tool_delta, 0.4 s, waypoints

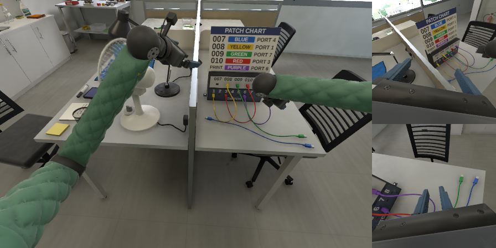R 432 480 633, 66 68 31, 42 1 -91, 26. L -2 246 629, 53 41 74, 65 36 -67, 110. Base. Camera 622, 0 69 72, 100 0 0

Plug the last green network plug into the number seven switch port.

R477607613460501536500 L500500500 B500500500
